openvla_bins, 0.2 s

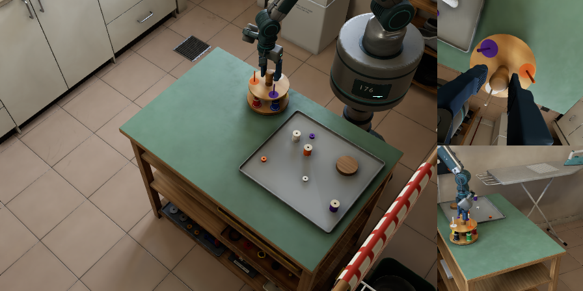R 184 -287 1860, 5 57 82, -85 -40 33, 43. Base. Camera 2331, -4 -58 -81

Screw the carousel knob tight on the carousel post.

127 133 124 123 78 57 123 128 128 128
